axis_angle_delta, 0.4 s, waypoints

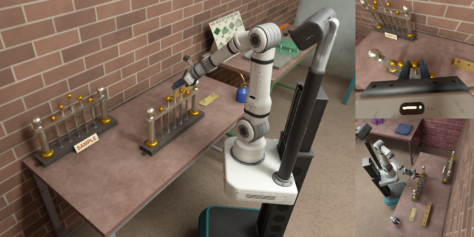R 437 -274 1093, 75 -11 -65, -14 -99 0, 24. Base. Camera 307 1081 1864, 7 -81 -58, -100 -9 1

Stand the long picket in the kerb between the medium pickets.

position: 0.0 0.0 -0.9; gripper: 0.0
base: 0.0 0.0 0.0
